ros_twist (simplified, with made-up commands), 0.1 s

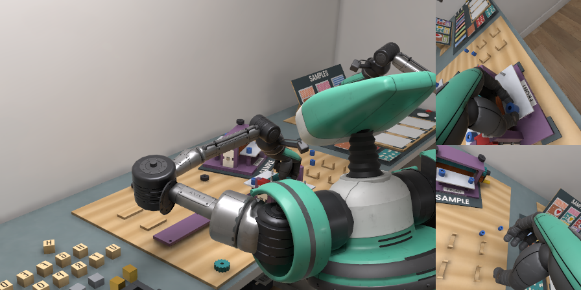R 570 -360 1051, -1 0 -100, 100 8 -1, 45, tips 15 17 124, 21 77 126, 4 77 126, -13 76 122, -27 79 109. L 438 -54 912, 0 -1 -100, -38 92 -1, 3, tips 15 -35 124, 15 -61 125, 6 -45 63, -10 -42 56, -22 -42 51. Base. Camera -663 769 1566, 82 -45 -37, -47 -88 2

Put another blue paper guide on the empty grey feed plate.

right_twist: {linear: {x: 0.000, y: 0.000, z: 0.000}, angular: {x: 0.00, y: 0.00, z: 0.00}}
right_gripper: {position: 0.045}
right_thumb: {thumb_x: 0.000, thumb_y: 0.000, thumb_z: 0.000}
right_index: {index_x: 0.000, index_y: 0.000, index_z: 0.000}
right_middle: {middle_x: 0.000, middle_y: 0.000, middle_z: 0.000}
right_ring: {ring_x: 0.000, ring_y: 0.000, ring_z: 0.000}
right_little: {little_x: 0.000, little_y: 0.000, little_z: 0.000}
left_twist: {linear: {x: -0.002, y: -0.002, z: -0.023}, angular: {x: 0.00, y: 0.00, z: 0.00}}
left_gripper: {position: 0.000}
left_thumb: {thumb_x: 0.000, thumb_y: 0.000, thumb_z: 0.000}
left_index: {index_x: 0.000, index_y: 0.000, index_z: 0.000}
left_middle: {middle_x: 0.000, middle_y: 0.000, middle_z: 0.000}
left_ring: {ring_x: 0.000, ring_y: 0.000, ring_z: 0.000}
left_little: {little_x: 0.000, little_y: 0.000, little_z: 0.000}
cmd_vel: {linear: {x: 0.000, y: 0.000}, angular: {z: 0.00}}
